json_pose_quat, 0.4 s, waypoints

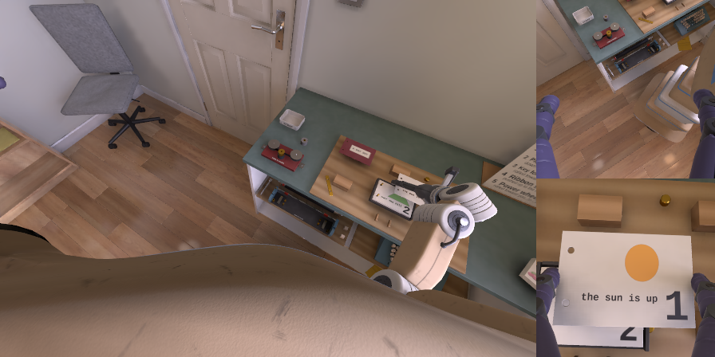R 401 -445 88, 51 -22 -83, -39 -92 0, 125, tips 0 -71 146, 0 71 147. L 175 329 524, 40 -51 -76, -80 -60 -2, 126, tips 0 75 146, 0 -74 147. Base. Head 8 62. Camera 77 11 668, 46 7 -89, 15 -99 0
{"right": {"position": [0.401, -0.445, 0.088], "rotation": [0.059, 0.939, -0.188, 0.282], "gripper": 0.125, "thumb": [0.000, -0.071, 0.146], "index": [0.000, 0.071, 0.147]}, "left": {"position": [0.175, 0.329, 0.524], "rotation": [0.145, 0.839, -0.420, 0.312], "gripper": 0.126, "thumb": [0.000, 0.075, 0.146], "index": [0.000, -0.074, 0.147]}, "base": [0.000, 0.000, 0.000], "head": [0.147, 1.085]}

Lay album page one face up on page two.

{"right": {"position": [0.393, -0.413, 0.072], "rotation": [0.059, 0.939, -0.192, 0.281], "gripper": 0.110, "thumb": [0.000, -0.058, 0.149], "index": [0.000, 0.055, 0.152]}, "left": {"position": [0.174, 0.329, 0.524]}}
